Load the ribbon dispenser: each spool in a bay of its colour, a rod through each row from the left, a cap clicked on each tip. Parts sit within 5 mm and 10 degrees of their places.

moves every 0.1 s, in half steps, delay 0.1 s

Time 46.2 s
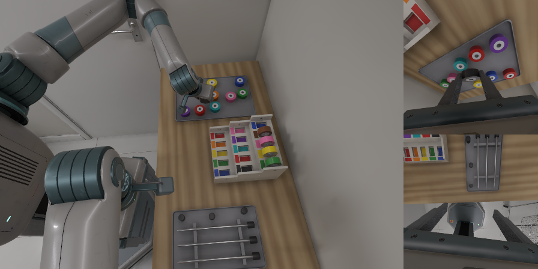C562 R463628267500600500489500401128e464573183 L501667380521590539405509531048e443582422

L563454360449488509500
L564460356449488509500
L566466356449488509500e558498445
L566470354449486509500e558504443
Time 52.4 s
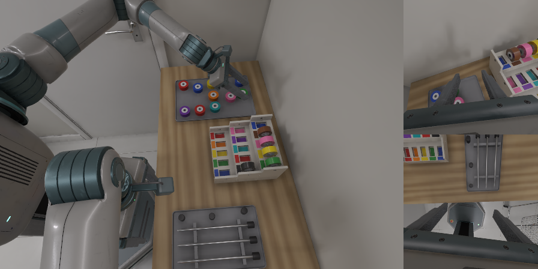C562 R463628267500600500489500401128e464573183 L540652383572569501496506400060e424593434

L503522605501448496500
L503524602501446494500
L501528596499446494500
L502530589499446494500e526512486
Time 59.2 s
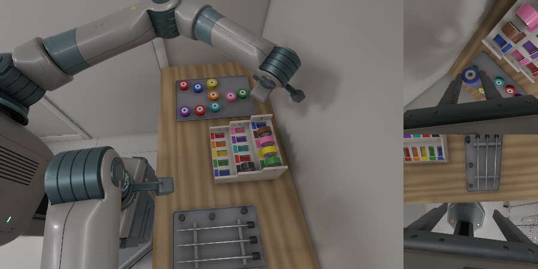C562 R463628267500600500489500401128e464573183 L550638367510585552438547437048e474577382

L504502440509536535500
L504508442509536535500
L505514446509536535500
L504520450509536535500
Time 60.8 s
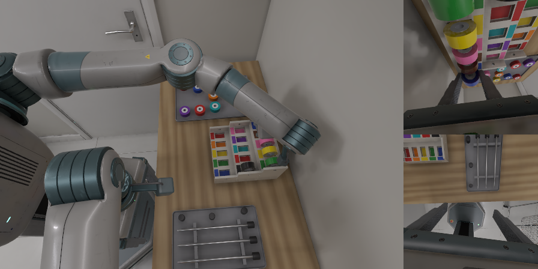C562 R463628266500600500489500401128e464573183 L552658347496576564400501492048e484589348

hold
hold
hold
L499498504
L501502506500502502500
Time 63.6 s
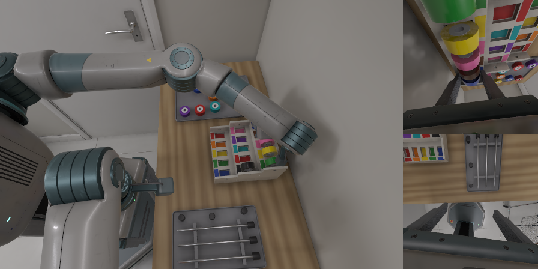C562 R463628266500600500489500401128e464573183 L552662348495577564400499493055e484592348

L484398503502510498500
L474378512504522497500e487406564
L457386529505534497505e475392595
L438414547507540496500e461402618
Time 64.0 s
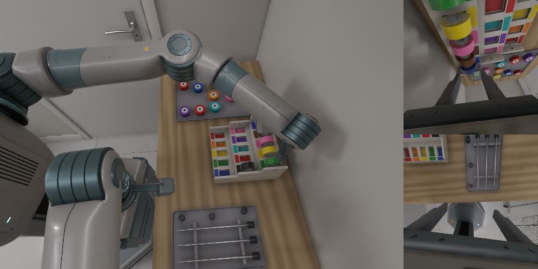C562 R463628266500600500489500401128e464573183 L551648349501576565400501500055e482579358

L421454563508544498500
L409492574508544498500
L406526581508544498500
L408550580508540498500
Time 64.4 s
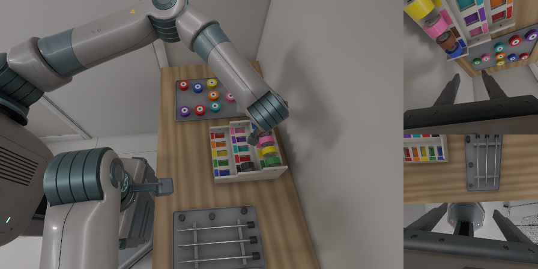C562 R463628266500600500489500401128e464573183 L539640359518573566403503524060e473570381

L412566577508538498500
L415576573508536498500
L418582570506536499500e438536597
L422588567506536499500e438540586
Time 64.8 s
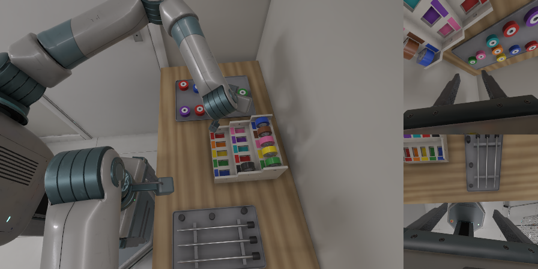C562 R463628267500600500489500401128e464573183 L526651372534569564411502545060e463574400

L427594562506536499500e439544580
L430600557508538498500e433568581
L441598549508540498500e427584582
L451594539507538496500e425592573
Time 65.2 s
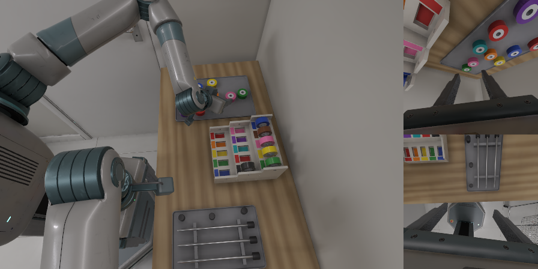C562 R463628267500600500489500401128e464573183 L515666382547566558422502562060e452583414

L467572527505532497500e442568553
L480544514e467540527
Le486514511
hold
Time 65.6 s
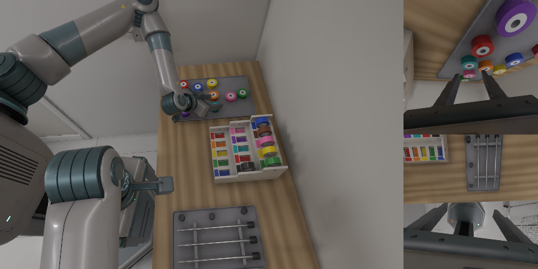C562 R463628267500600500489500401128e464573183 L510677387557564551433501574060e445592421

hold
hold
hold
L498498498
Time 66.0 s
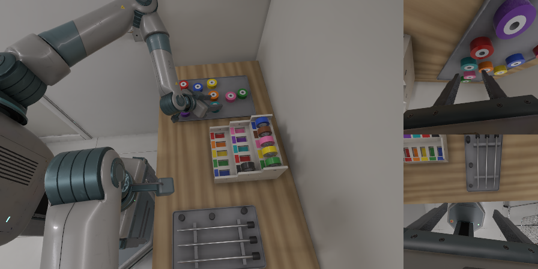C562 R463628267500600500489500401128e464573183 L510678387557564551433500574060e444592421

L500498498
hold
hold
hold
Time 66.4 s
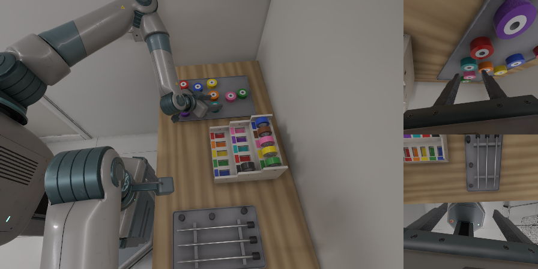C562 R463628267500600500489500401128e464573183 L510678387557564551433500574060e444592421

L499510496
L499524496500502502500e503526495
L499534496e503532495
L500536498e503538493
L498534500
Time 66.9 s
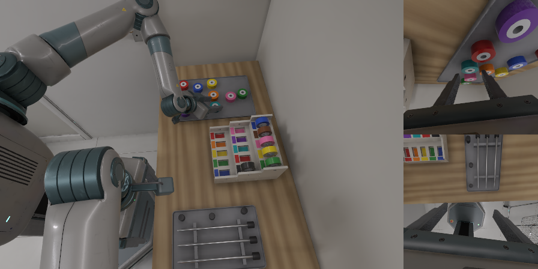C562 R463628267500600500489500401128e464573183 L510682386557565551434500575060e445596420

L498530498
L498520498
hold
L498502498
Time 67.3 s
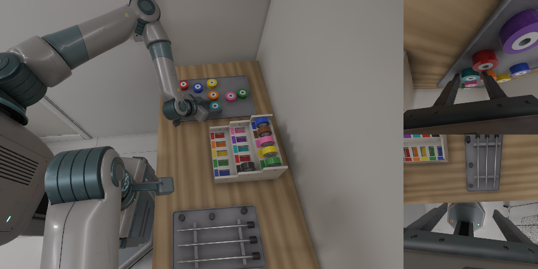C562 R463628267500600500489500401128e464573183 L510687386557565551434500575060e445599420

hold
L498498498500500500485
hold
hold
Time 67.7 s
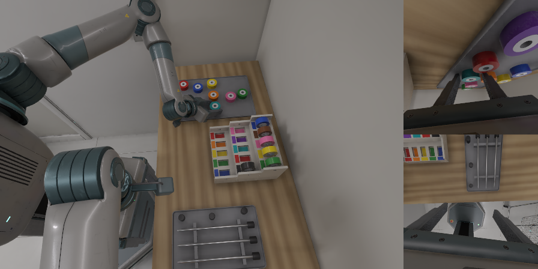C562 R463628267500600500489500401128e464573183 L510687386557565551434500575048e445599420

hold
L500494498
L500470492494496501496
L505440485485492505500
L507422476473486510500
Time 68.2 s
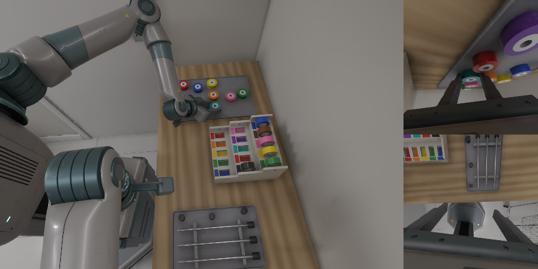C562 R463628267500600500489500401128e464573183 L510685386557566550433501574048e444597420

L512420467464482514500
L513426456459480517500
L520432447457480517500
L522436438455480518500
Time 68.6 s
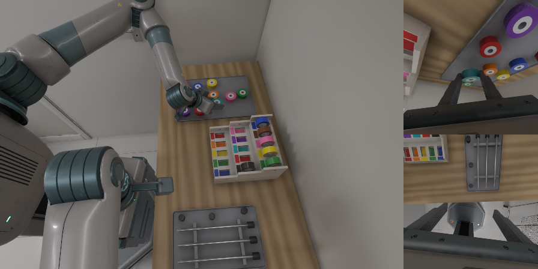C562 R463628267500600500489500401128e464573183 L512673381547578542426509567048e442589422

L525438432455480518500
L525442425455480518500
L527446421455478518500e528470476
L528452417455478518500
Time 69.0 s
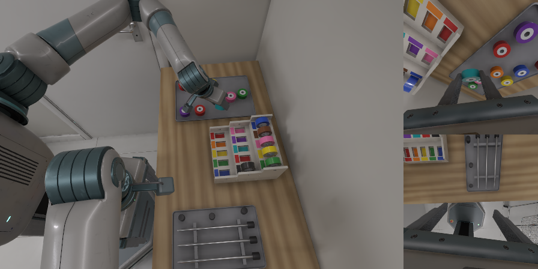C562 R463628267500600500489500401128e464573183 L516664371534591525418516555048e445585420

L529456414455478518500
L531460414455480518500
L531466414455480518500
L531472414455480518500
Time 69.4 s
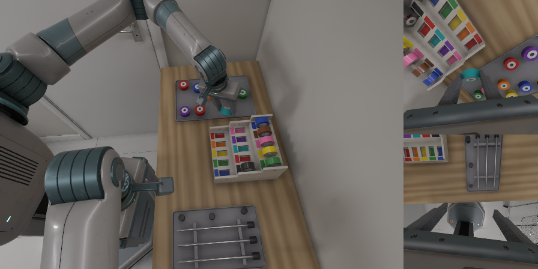C562 R463628267500600500489500401128e464573183 L521658357522597505410519540048e450582416

L531476414455478518500
L530482416454478516500
L529490421454478516500
L527498425456478515500e524528477
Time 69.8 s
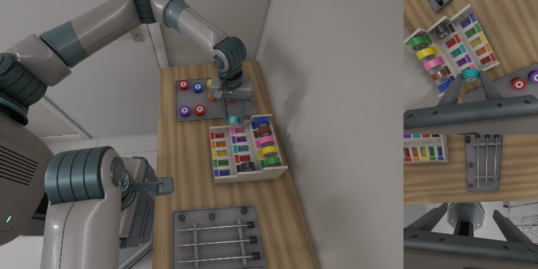C562 R463628267500600500489500401128e464573183 L526654344513598483405517524048e454585412

L526504429455478518500e522532479
L523512434455478518500e517534482
L521520443455478518500e510548488
L518526449454478516500e508556490
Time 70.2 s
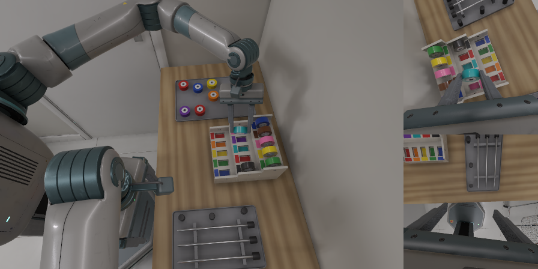C562 R463628267500600500489500401128e464573183 L531656333507592461401511509048e457590409

L514534458456480515500e503564493
L510544469462482514500e497560496
L506548478468484511500
L501536487479490506500
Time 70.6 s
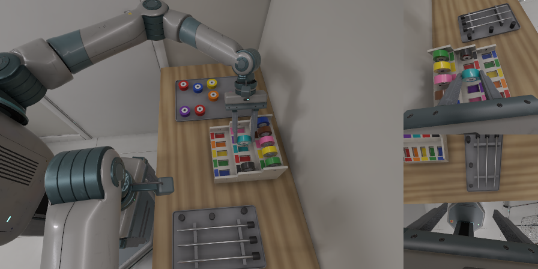C562 R463628267500600500489500401128e464573183 L533662327504581441400503497048e456599409

L499520494
L498504498496498501500
L498500498
hold
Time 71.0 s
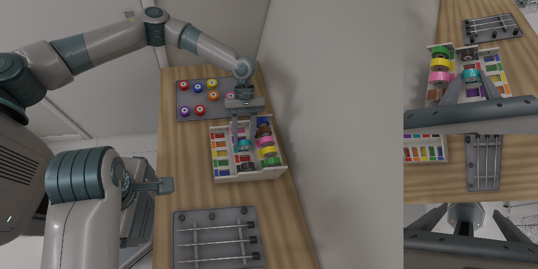C562 R463628267500600500489500401128e464573183 L534665326505576436400500493048e456602409

hold
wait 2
L500500498
L502506498
L502510498
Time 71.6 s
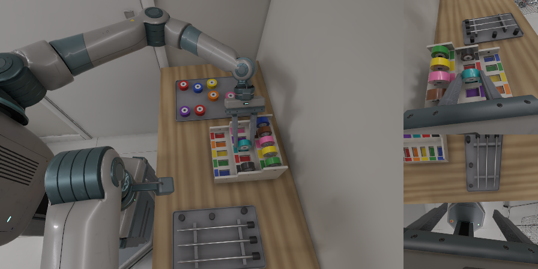C562 R463628267500600500489500401128e464573183 L534666326505577436400500493048e456602409

L500512498
L500512498
L498512500
L498510498
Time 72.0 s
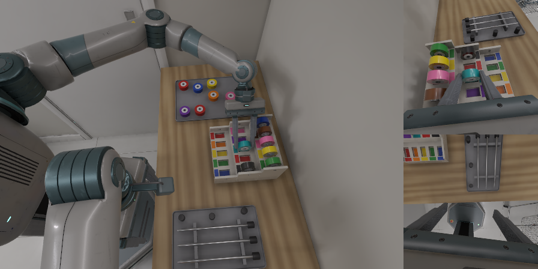C562 R463628267500600500489500401128e464573183 L534668326505576436400500493048e456603408

L498508498
hold
L498500498
hold
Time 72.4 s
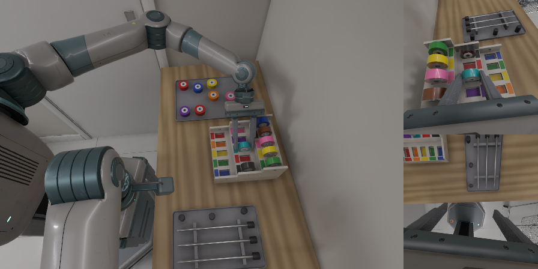C562 R463628267500600500489500401128e464573183 L534670326505577436400500493048e456604408

hold
L498496498500500500510
L498496498500500500507
hold
L498498498
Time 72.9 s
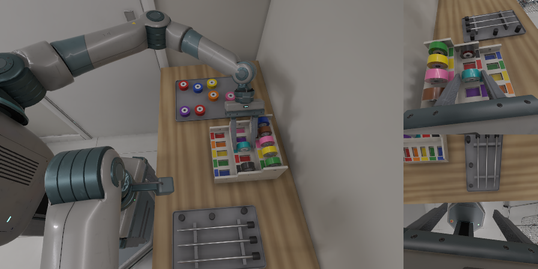C562 R463628267500600500489500401128e464573183 L534669326505576436400500493055e456604408

L498490500
L495454505
L491416514500504500500
L479386527498514500500e495450513
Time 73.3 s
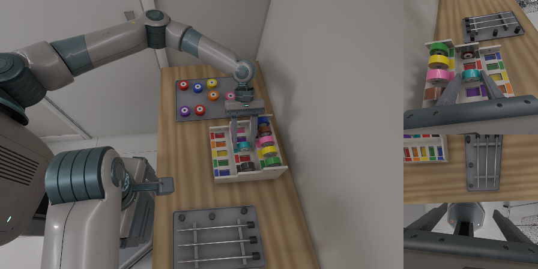C562 R463628267500600500489500401128e464573183 L534665327504576436400500493055e455602409

L466380542496524503505
L450394563495532503500
L433418583493536504500
L422454598491538504500
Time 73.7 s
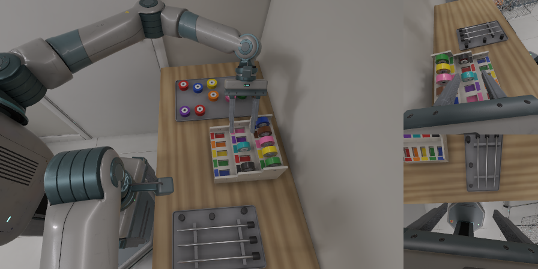C562 R463628267500600500489500401128e464573183 L528648335494575434400499508060e453595413

L414484606491538504500
L412514606491536504500
L411534604493534504500e463518530
L412550600495534503500e466520525
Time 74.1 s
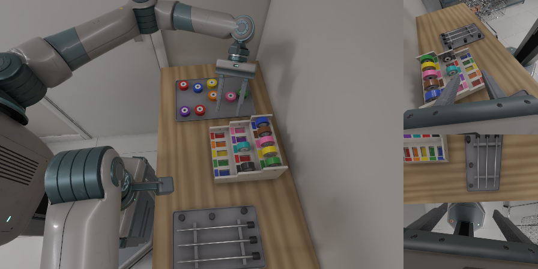C562 R463628267500600500489500401128e464573183 L515648353480571433404498527060e445597420

L416560595495532503500e471522520
L419572592495532503500e475524515
L423580590493532504500
L426588585493536504500
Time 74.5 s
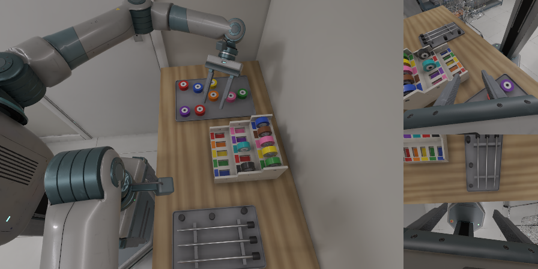C562 R463628267500600500489500401128e464573183 L502659368467569435410498544060e440600423

L432592577493536504500
L442592563493538504500
L456584546494534501500
L473558526496524501500
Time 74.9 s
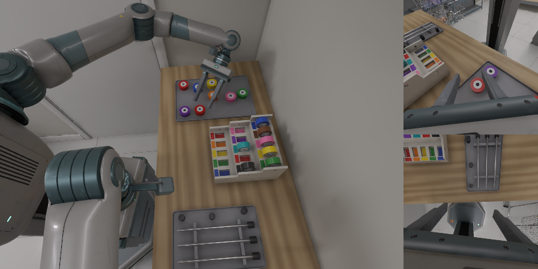C562 R463628267500600500489500401128e464573183 L493673379453565440421499561060e441607421

hold
L493510504
hold
hold
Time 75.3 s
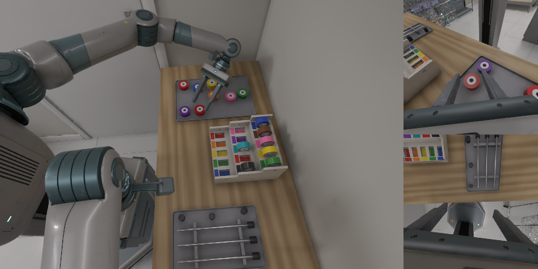C562 R463628267500600500489500401128e464573183 L491678381450564442424500565060e443609420

L498500498
L500512498500502500500
L500524498
L500534498
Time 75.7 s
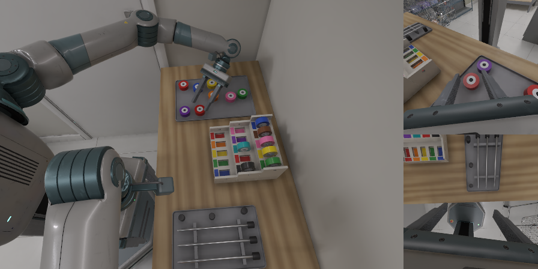C562 R463628267500600500489500401128e464573183 L491679381450564442424500565060e443610419

L498536498e515514483
L497536496
L498530498
L498520498
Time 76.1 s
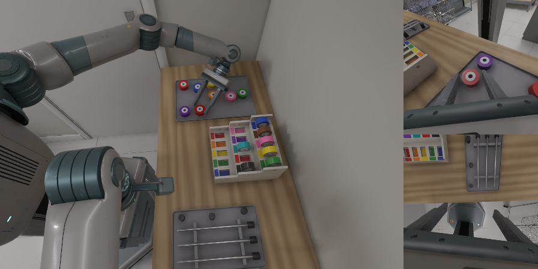C562 R463628267500600500489500401128e464573183 L491685381449564442425500566060e445612417

L498510498
hold
hold
L498500498502500500485
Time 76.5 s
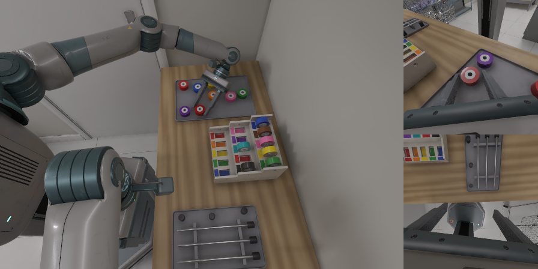C562 R463628267500600500489500401128e464573183 L491687381450564442425500566060e445613417

hold
hold
hold
L499484494504498497495
L504454489511496496500
